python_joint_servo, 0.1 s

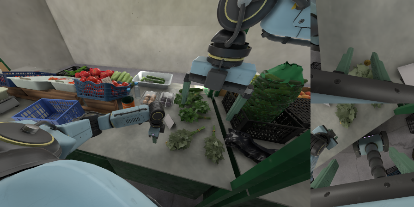R joints 113 5 -86 92 -67 95 -92, 353 56 426, 0 0 -100, 0 -100 0, 110. L joints 31 43 -46 111 52 -100 -23, 378 238 85, -2 0 -100, 95 32 -2, 38. Torso joints 390. Camera 92 48 613, 65 44 -63, 56 -83 0
right.servo_j([1.975, 0.090, -1.506, 1.602, -1.165, 1.654, -1.598])
right.gripper.move(0.110)
left.servo_j([0.536, 0.748, -0.801, 1.932, 0.916, -1.748, -0.409])
left.gripper.move(0.038)
torso.move(0.390)

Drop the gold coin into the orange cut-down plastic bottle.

right.servo_j([1.976, 0.090, -1.505, 1.602, -1.164, 1.654, -1.598])
left.servo_j([0.584, 0.651, -0.876, 1.771, 0.855, -1.673, -0.553])
